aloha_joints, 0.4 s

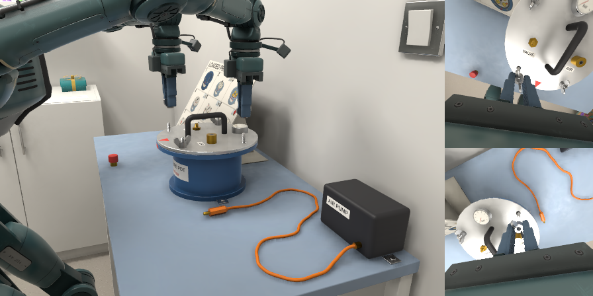R joints 112 12 -117 62 -61 82 50, 567 -86 211, 0 0 -100, -12 -99 0, 16. L joints 106 27 -95 101 -76 89 -99, 432 70 212, 1 0 -100, 14 -99 0, 16. Torso joints 370. Base. Camera 231 -846 402, 33 89 -32, 94 -35 0
[1.844, 0.470, -1.666, 1.763, -1.333, 1.555, -1.723, 0.14, 1.951, 0.214, -2.035, 1.090, -1.061, 1.435, 0.875, 0.14, 0.370, 0.000, 0.000, 0.000]

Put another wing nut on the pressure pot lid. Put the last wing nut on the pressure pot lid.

[1.835, 0.473, -1.708, 1.793, -1.352, 1.505, -1.707, 0.09, 1.935, 0.210, -2.069, 1.100, -1.054, 1.390, 0.874, 0.09, 0.368, 0.000, 0.000, 0.000]
